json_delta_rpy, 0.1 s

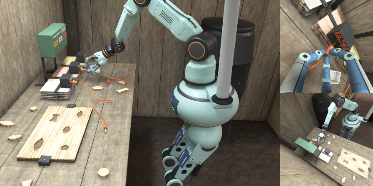R 582 -318 894, 73 -8 -68, 24 -90 37, 12, tips 0 -13 148, 15 8 147, -9 6 148. Base. Camera 314 1182 1529, -3 -88 -47, -100 2 3

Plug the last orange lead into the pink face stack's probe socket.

{"arm": {"position": {"x": -0.5, "y": -0.1, "z": -0.2}, "grip": 0.00, "thumb": {"thumb_x": 0.0, "thumb_y": 5.5, "thumb_z": -1.8}, "middle": {"middle_x": 2.4, "middle_y": -2.7, "middle_z": -2.3}}}
